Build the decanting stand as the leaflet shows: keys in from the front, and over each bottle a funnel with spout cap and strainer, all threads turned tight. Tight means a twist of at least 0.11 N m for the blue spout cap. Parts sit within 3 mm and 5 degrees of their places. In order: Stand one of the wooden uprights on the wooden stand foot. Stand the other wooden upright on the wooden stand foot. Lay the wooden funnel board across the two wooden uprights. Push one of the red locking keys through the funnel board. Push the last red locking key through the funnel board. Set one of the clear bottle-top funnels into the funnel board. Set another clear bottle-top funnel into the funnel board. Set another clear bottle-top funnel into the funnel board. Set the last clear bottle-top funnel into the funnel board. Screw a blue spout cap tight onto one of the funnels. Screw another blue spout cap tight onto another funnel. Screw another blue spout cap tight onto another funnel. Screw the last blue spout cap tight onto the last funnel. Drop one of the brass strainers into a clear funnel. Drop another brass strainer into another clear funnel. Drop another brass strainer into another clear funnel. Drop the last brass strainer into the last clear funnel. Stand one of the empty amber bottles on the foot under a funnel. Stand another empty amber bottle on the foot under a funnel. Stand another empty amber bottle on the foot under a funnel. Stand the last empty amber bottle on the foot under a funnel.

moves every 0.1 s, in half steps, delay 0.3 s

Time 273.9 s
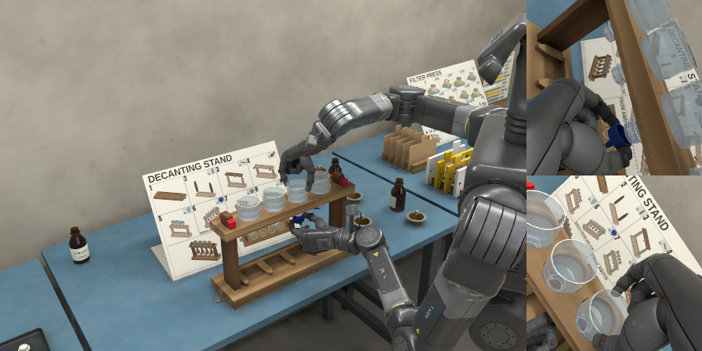C527 R515662557500600500414500552031t515514624i516577625m507544567r490540560l479539554e592624599 L516688556464500593590474535014t516473624i515433625m506455563r490457556l478458551e571700446

Rt501510499i501490499m500500501 L501490497
Rt501515498i501485498 L496494497
Rt501521497i502480496m500500499r500501499 L496496496
Ri502480496l500501499 L496498496
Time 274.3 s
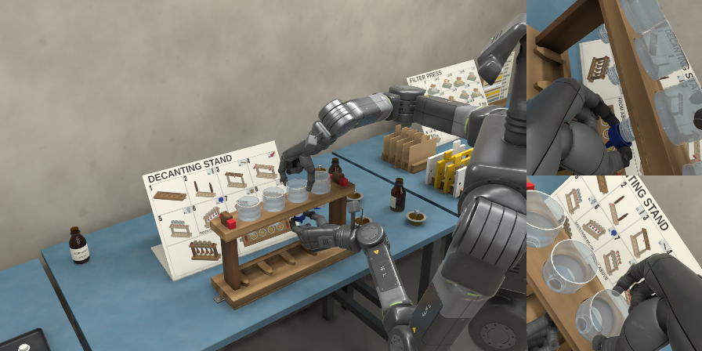C527 R515662557500600500414500552034t515513624i515579626m507544564r490541557l479541552e592624599 L517687556464502593590475536014t516473624i515433625m506455563r490457556l478458551e569699447

Rt501519497i502481497m500501498r500501498 L496496496497500508500
Rt501517498i501484498 L496496497493500521500
Rt501515498i501486498 L498496496488500530500
Rt501513498i501487498 L500496496486500534500
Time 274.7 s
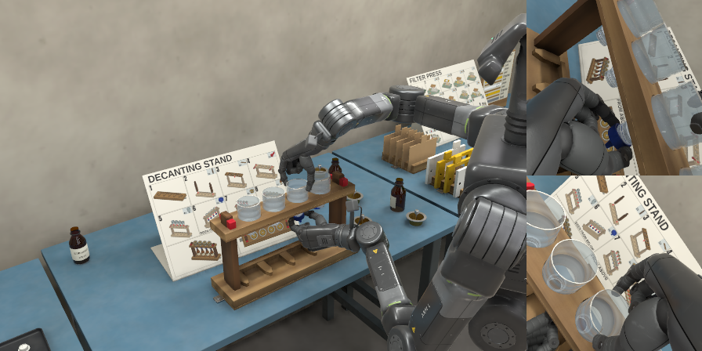C527 R515662557500600500414500552032t515514624i515578625m507545564r490542557l478541552e592624599 L516686556464502593590475536014t516473624i515433625m506455563r490457556l478458551e568699446

Rt501511499i502489499 L501494497489500528500
Rt501509499i502490499 L502494499
Ri501491499 L502494499
Rt501511499i501489499
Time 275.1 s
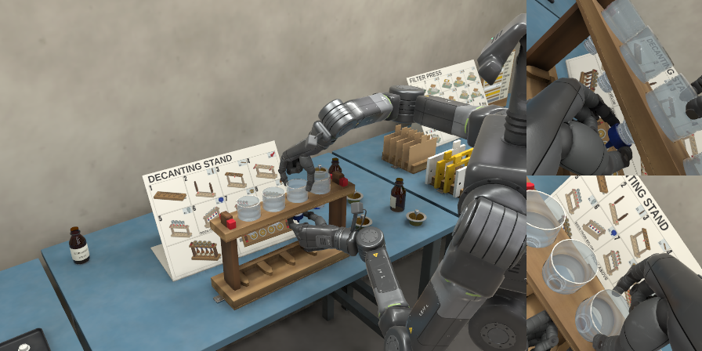C527 R515662557500600500414500552033t515514624i514578625m507545563r490543556l478542551e592624599 L516686555463502593593495537014t516473624i515433625m506455563r490457556l478458551e566699445

Rt501513498i501486498
Rt501515498i501484498
hold
Ri501485498
Rt501514498i502486498
R501498497500512500500t500512499i501487499
R501498497500532500500t500511499i501488499
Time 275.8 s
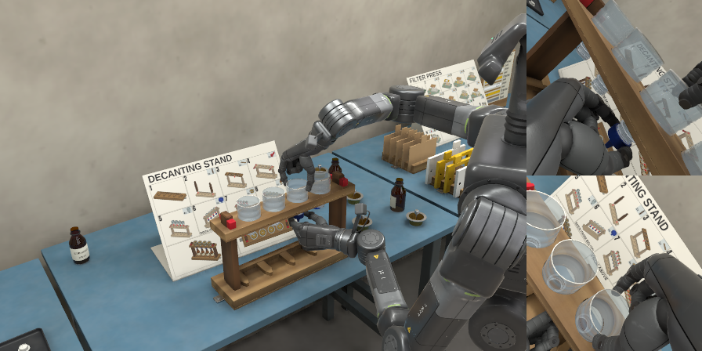C527 R515662557500600500414500552033t515514624i515578625m507545563r490543556l478542551e592624599 L516685556463502593593501537014t516473624i515433625m506455563r490457556l478458551e565699445

R501498497500560500500t501511499e459488471 Lt501482495
R500498496500588500500i501489498e442454455 L501496497
R500500496500606500500t502510499e431424438
R500498496502612499500i501490499e433412429 Le501500502
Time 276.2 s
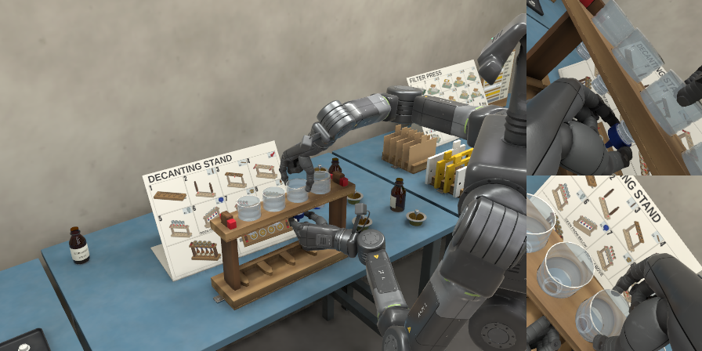C527 R515662557500600500423500564033t514514624i515579626m507545563r490543556l478542551e590624598 L516685556463502593593501537014t516473624i515433625m506455563r490457556l478458551e565699445

R503498496501612497500t502513498i501486498e440418421
R503498496500614500500t502516498i501484498e451426420
R502498499500616500500t502516498i501482497e456438417
R502498499500614500500e461452419
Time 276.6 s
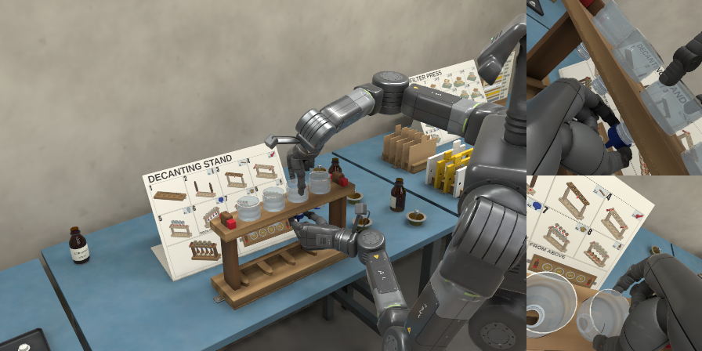C527 R515662557500600500485500599033t514514624i515579625m507545563r490543556l478542551e578612586 L516685555463502593593501537014t516473624i515433625m506455563r490457556l478458551e565699445

R503498496498614501500t503515498i501484498e468468427
R501496497499614503500t502514498i501486498
R501498497498612501500t502513499i501487499e478520466
R504498498498610501500t502512499e485516479
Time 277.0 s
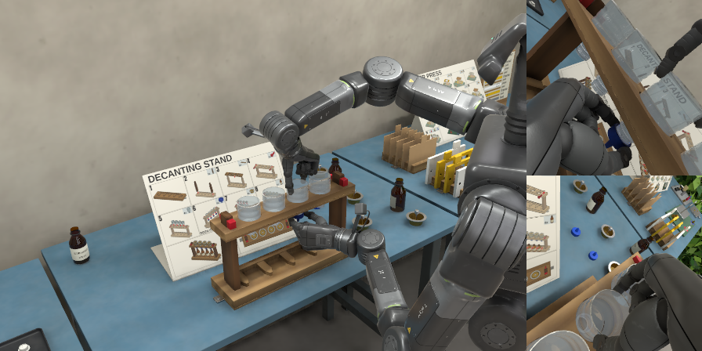C527 R515662557500600501562499578033t514514624i515578625m507545563r490543556l478542551e568598570 L516685555463502593593501537014t516473624i515433625m506455563r490457556l478458551e565699445

R501498497498612501500i501488499 L502496499
R501498497498612501500t501511499
R502498499498612501500t501510499
R502498499501614502500t500510499e533496562
